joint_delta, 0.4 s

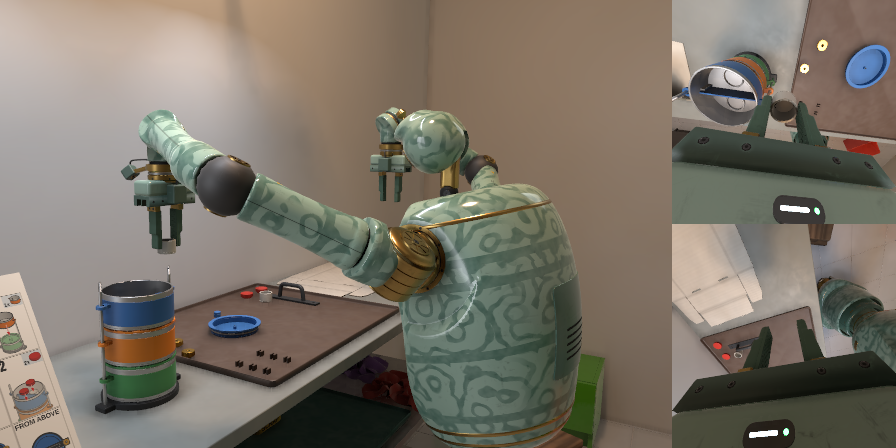R joints 150 59 -102 94 -129 153 64, 464 -355 307, -1 0 -100, -100 -1 1, 36. L joints 143 48 -111 75 -116 131 -23, 562 362 266, 0 1 -100, 1 -100 -1, 34. Torso joints 202. Base. Camera -343 1086 462, 56 -81 -14, -82 -57 1

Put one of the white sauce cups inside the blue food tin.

R500502499499500499498500 L500498501500500500502498 B461553538
